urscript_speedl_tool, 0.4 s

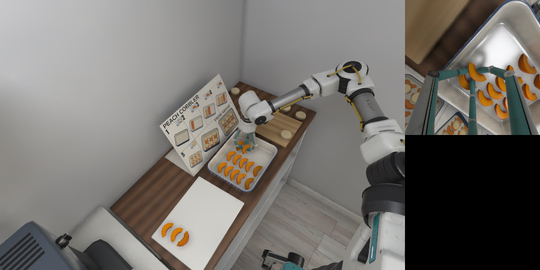R 143 971 716, 0 100 0, -39 0 -92, 25, tips 0 -18 199, 18 10 199, -16 9 199. Base. Camera 989, -6 77 64, 100 7 0

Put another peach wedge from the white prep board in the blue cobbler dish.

speedl(in_tool([0.001, -0.001, 0.000, 0.00, 0.00, 0.00]), a=5)
rq_move(221)
set_thumb([0.000, -0.006, 0.001])
set_index([0.017, 0.003, 0.005])
set_middle([-0.010, 0.002, 0.003])
set_base([0.000, 0.000, 0.000])
